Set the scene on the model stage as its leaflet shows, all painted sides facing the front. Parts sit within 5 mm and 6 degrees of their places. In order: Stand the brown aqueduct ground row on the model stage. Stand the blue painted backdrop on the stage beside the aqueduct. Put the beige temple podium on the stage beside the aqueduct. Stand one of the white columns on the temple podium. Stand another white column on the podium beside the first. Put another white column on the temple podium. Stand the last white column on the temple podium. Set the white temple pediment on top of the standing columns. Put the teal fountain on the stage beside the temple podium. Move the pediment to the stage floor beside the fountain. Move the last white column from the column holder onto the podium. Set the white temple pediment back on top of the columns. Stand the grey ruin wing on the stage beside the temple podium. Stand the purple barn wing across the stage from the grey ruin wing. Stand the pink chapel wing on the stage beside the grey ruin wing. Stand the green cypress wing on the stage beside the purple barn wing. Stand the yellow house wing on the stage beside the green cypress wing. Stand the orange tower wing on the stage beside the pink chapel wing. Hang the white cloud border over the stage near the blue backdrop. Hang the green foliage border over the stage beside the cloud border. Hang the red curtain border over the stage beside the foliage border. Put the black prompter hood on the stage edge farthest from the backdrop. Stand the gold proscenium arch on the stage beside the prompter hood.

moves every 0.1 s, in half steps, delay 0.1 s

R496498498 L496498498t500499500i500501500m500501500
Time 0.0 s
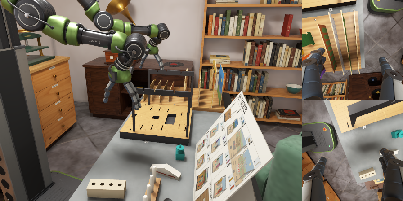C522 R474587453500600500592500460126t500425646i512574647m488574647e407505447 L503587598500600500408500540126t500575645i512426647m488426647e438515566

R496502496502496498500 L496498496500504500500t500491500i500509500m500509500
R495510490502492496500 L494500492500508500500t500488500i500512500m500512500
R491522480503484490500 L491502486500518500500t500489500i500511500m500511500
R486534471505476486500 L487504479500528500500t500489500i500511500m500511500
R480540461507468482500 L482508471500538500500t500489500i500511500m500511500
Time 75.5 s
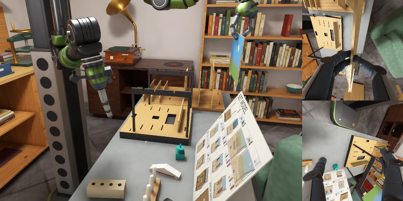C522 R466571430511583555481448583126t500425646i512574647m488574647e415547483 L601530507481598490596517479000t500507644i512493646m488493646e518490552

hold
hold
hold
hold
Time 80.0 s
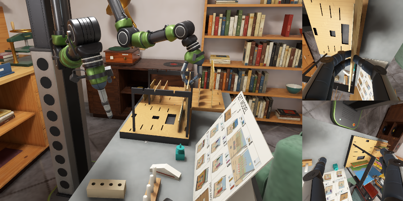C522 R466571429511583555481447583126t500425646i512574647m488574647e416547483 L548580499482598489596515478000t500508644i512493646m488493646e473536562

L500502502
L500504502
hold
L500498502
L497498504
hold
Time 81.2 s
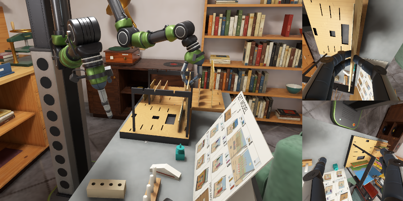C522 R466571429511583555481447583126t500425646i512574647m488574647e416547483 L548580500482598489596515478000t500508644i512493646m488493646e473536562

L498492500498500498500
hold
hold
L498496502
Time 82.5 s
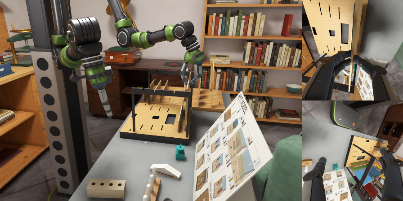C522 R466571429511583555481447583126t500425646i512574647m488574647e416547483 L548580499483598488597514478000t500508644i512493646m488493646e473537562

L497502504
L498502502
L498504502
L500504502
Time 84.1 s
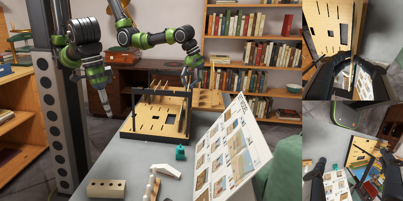C522 R467571429511583555481447583126t500425646i512574647m488574647e416547483 L548584499482598488597515479000t500508644i512493645m488493646e473536562

Lt500478488i500521488m500523486
Lt500483492i500516492m500518490
R498504498499504504500 Lt500494498i500506498m500506498
R499510492497510508500 L498498502t500501500i500499500m500499500
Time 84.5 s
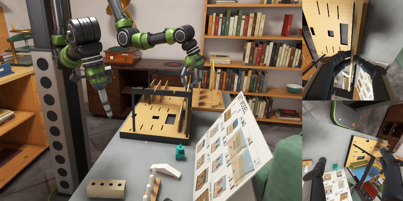C522 R466571430511583555481447583126t500425646i512574647m488574647e416547483 L548584499482598488597515479000t500508644i512493646m488493646e473536562

R501520484494518513500 L498498502t500502500i500498500m500498500
R499526478491526517500 L498496502t500503499i500497499m500497499
R500534472491532521500 L498482502t500504500i500496500m500496500
R501538468490536523500 L498466502t500514500i500487500m500487500
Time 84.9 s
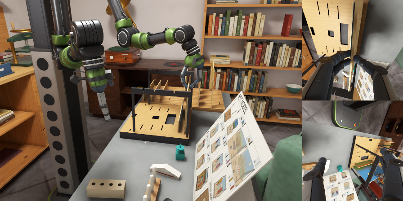C522 R467575426511585551495449586126t500425646i512574647m488574647e416547482 L548584499482598488597515479004t500511644i512490646m488490646e473537562

R501540466490538525500 L497446504t500521501i500480501m500480501
R501542466488540524500 L496436512498496500500t500526501i500474501m500474501
R499542465488540522500 L490438537495486503500t500527500i500472500m500472500
R501540466486540522500 L482450566493476505500t500528500i500471500m500471500
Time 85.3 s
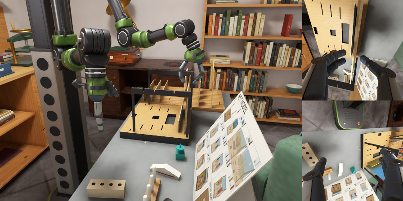C522 R467582420509589544522455587126t500425646i512574647m488574647e418547479 L548575499483598488597514480049t500535646i512468647m488468647e473537563

R501540468487542520500 L472466599493470507500t500527500i500472500m500471500
R501540468487542520500 L465476620491466507500t500528500i500472500m500473500
R499542467487542518500 L459484631491464507500t500519500m500484500
R501540466487542518500 L453490632491464507500i500489499m500489499
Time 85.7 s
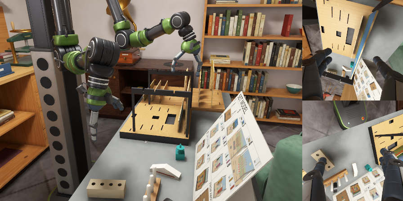C522 R467590414508593536548465581126t500425646i512574647m488574647e421547475 L543569516483596479598517497120t500569646i512433647m488433648e465542573

R501542466487542518500 L451494630493464507500
R501542466487542516500 L449498630494466509500
R501542466487544516500 L449502630494466509500
R501542466488544514500 L449502630493466509500
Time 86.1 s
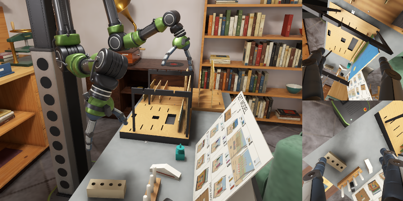C522 R468597407506596527570477568126t500425646i512574647m488574647e424546471 L535568538484594471596522517126t500575646i512426647m488425647e452546583

R501540466486544514500 L447504629493464509500
R499540465486544512500 L447504629493464509500
R499540465486544512500 L445506629493466509500
R501542466486544510500 L447506629492466511500
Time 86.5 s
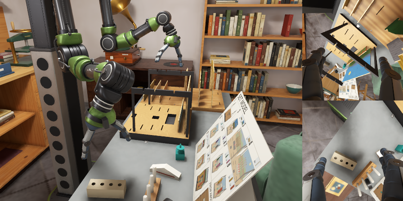C522 R468605401504598518587488548126t500425646i512574647m488574647e428545466 L526569560486592463589528536126t500575646i512426647m488425647e439547589

R501542466486544510500 L447506629492466513500
R502542464485544508500 L447506629494466513500
R502542464485544508500 L447506629494466515500
R499540465485542506500 L449506630493466517500
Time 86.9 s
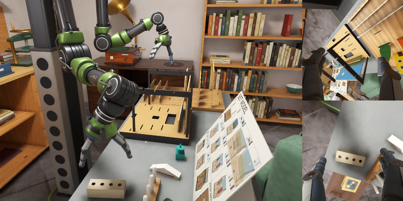C522 R468612394502600509597496524126t500425646i512574647m488574647e433543460 L518570581489589455578536551126t500575646i512426647m488425647e430547587

R501534470487538504500 L450506628493466519500
R500530476489534502500 L454506626493466519500
R501522482492526501500 L458504615493470519500
R500514488494518501500 L464504598495476517500
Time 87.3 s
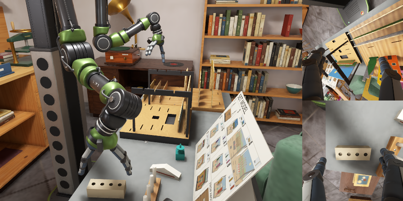C522 R469619389500600502600500501126t500425646i512574647m488574647e436541454 L509570603489585448562546564126t500575646i512426647m488425647e433547586

L474502573496482514500
R498502500 L482502552498488510500
L489502531
hold
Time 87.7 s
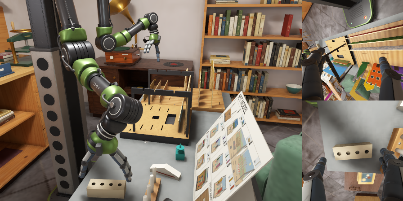C522 R469620388500600500600500496126t500425646i512574647m488574647e437541453 L505571615489583445551552568126t500575646i512426647m488425647e437547587

hold
hold
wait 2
L500500500
hold
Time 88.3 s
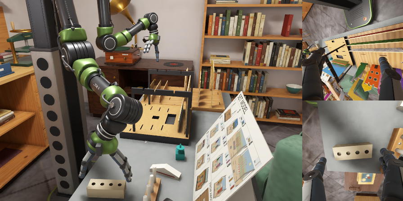C522 R469620388500600500600500496126t500425646i512574647m488574647e437541454 L505571615488583445551552569126t500575646i512426647m488425647e437547587

hold
L500500502
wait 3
R500510500
R500522500
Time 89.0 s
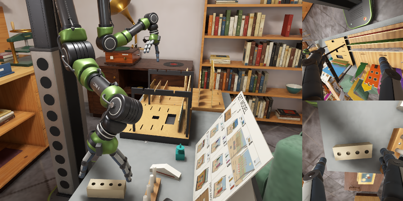C522 R469620388500600500600500496126t500425646i512574647m488574647e437541453 L505571615488583445551552569126t500575646i512426647m488425647e437547588

R500538500
R500546502
R498542502
R498532502
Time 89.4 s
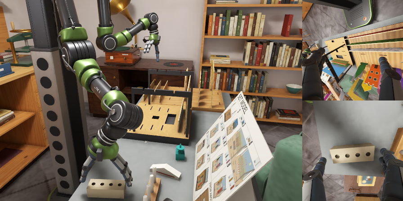C522 R469627388500600500600500496126t500425646i512574647m488574647e439539451 L505571615488583445551552569126t500575646i512426647m488425647e437547588

hold
R498508502
hold
hold
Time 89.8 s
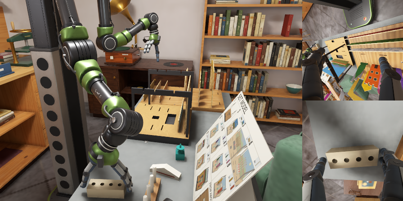C522 R469630387500600500600500496126t500425646i512574647m488574647e440539450 L505571615488583445551552569126t500575646i512426647m488425647e437547588

hold
Rt500504500i500496500m500496500
Rt500512500i500488500m500488500
hold
Rt500511499i500489499m500489499
Rt500504502i500498501m500498501
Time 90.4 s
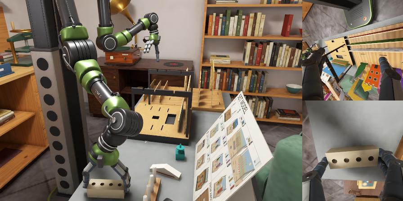C522 R469630387500600500600500496113t500434645i512564647m488564647e440539450 L505571615488583445551552569126t500575646i512426647m488425647e437547588

Rt500517504i500489503m500489503
Rt500530504i500478504m500478504
Rt500533502i500474503m500474503
R498496502t500533500i500471502m500471502
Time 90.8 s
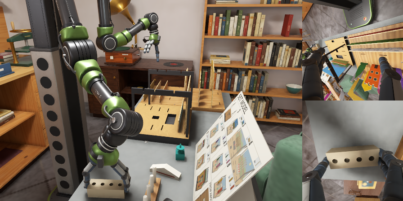C522 R469630387500600500600500496110t500437646i512565647m488564647e440539450 L505571615488583445551552569126t500575646i512426647m488425647e437547588

R500482502
R499468504t500532501i500470502
R497464520500492498500
R493470543500482498500
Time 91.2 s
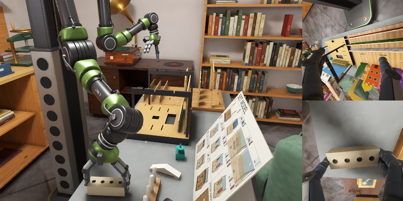C522 R469627388500600500600500497110t500438646i512565647m488564647e438540452 L505571615488583445551552569126t500575646i512426647m488425647e437547588

R490486577500470498500 L498500502
R487498605500464498500
R484504627500460498500
R485502635500458498500
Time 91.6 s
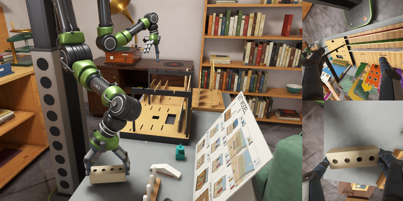C522 R467625404501600500599499516110t500438646i512565647m488564647e428545468 L505571615488583445551552569126t500575646i512426647m488425647e437547587

R484494637500458500500
R484486637500458500500
R482480637502458498500
R482476637502458498500
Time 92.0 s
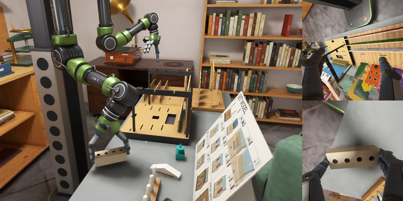C522 R465624428501600500591499540110t500438646i512565647m488564647e413547484 L505571616488583445551552569126t500575646i512426647m488425647e437547588

R483476635503458496500
R487476636503460494500
R493478635504460490500
R501480636504462490500
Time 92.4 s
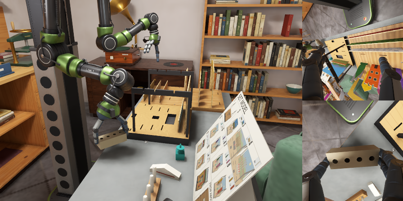C522 R463619451503600501579497562110t500438646i512565647m488564647e395544488 L505571616488583445551552568126t500575646i512426647m488425647e437547588

R518484632504464488500
R536486629504468488500
R555488624504472488500
R572490619506474491500
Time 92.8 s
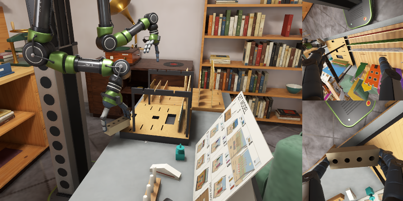C522 R468617473509600503564492576110t500438646i512565647m488564647e390543479 L505571616488583445551552568126t500575646i512426647m488425647e437547588

R586490607508474489500
R599488594510474489500
R612482574514472486500
R623478558516468486500
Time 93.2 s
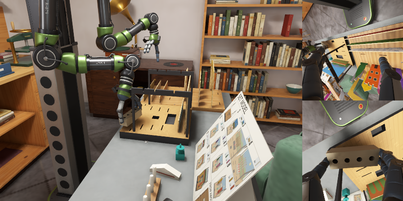C522 R484615490514599509551485585110t500438646i512565647m488564647e403546477 L505571616488583445551552568126t500575646i512426647m488425647e437547588

R629476543516466490500
R632476533509468495500
R635480531497470504500
R633486531489474508500
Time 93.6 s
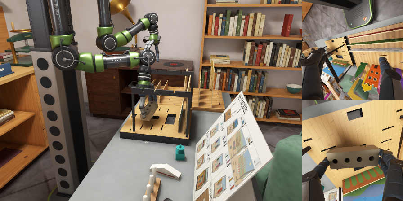C522 R507611497515597517533479592110t500438646i512565647m488564647e421547482 L505571616488583445551552569126t500575646i512426647m488425647e437547588

R626498536479478515500
R612512536475480518500
R579528529475486516500
R546538517478490513500
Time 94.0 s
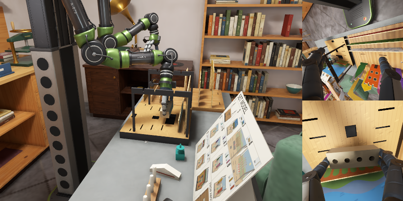C522 R527613503503600506522494597110t500438646i512565647m488564647e448541491 L505571616488583445551552569126t500575646i512426647m488425647e437547587

R517542505
R504536501
R496522497
R496510499
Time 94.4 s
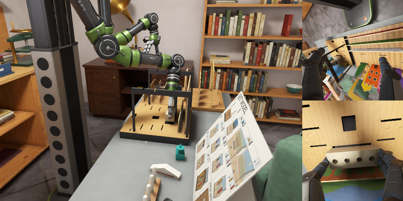C522 R529620504500600500521500598110t500438646i512565647m488564647e455538494 L505571616488583445551552568126t500575646i512426647m488425647e437547587

hold
hold
hold
hold
hold
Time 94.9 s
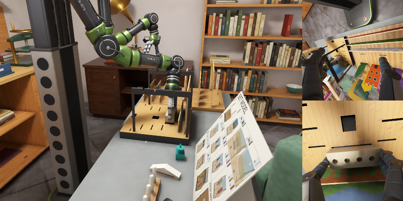C522 R529620504500600500521500598110t500438646i512565647m488564647e455538494 L505571616488583445551553568126t500575646i512426647m488425647e437547587

R499498496
hold
R499498496
hold
hold
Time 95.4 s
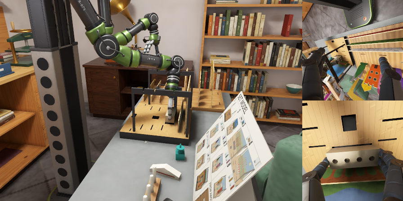C522 R529620503500600500521500598110t500438646i512565647m488564647e455538494 L505571616488583445551553568126t500575646i512426647m488425647e437547587

R496498497
R495498493502498502500
R495500493504498503500
R497502493
R498504498
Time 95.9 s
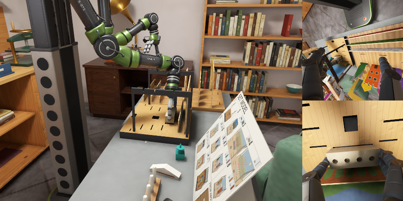C522 R529621503499600501520499598110t500438646i512565647m488564647e455538493 L505571616488583445551553568126t500575646i512426647m488425647e437547587

R498506498
hold
R496504499
R498504500
